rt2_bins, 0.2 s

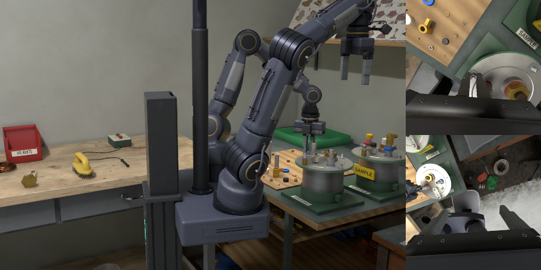R 413 -162 495, 0 0 -100, 0 -100 0, 110. L 431 162 174, 0 0 -100, 74 -68 0, 12. Base. Camera -293 -1360 655, 19 95 -25, 98 -20 -1

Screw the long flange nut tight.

0 128 128 128 128 128 128 0 128 128 128 128 127 40 255 128 128 128
